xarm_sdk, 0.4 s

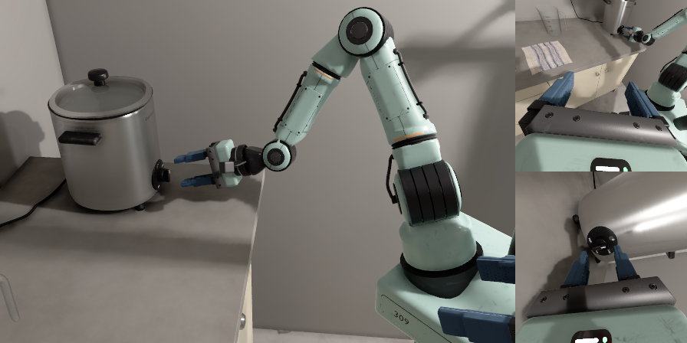R 217 -628 67, 64 -72 -27, 2 -34 94, 46. L 276 81 273, 16 -88 -44, -99 -17 -1, 94. Camera 715 254 692, -53 -66 -53, -77 63 -1
right.set_servo_cartesian([217.0, -627.7, 66.7, 106.2, -11.8, 38.4])
right.set_gripper_position(412)
left.set_servo_cartesian([276.4, 81.0, 272.6, -178.4, -64.0, -81.6])
left.set_gripper_position(850)

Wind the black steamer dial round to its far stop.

right.set_servo_cartesian([217.6, -626.9, 64.8, 106.5, -11.6, 38.4])
left.set_servo_cartesian([277.1, 81.7, 272.0, -178.2, -64.0, -81.8])
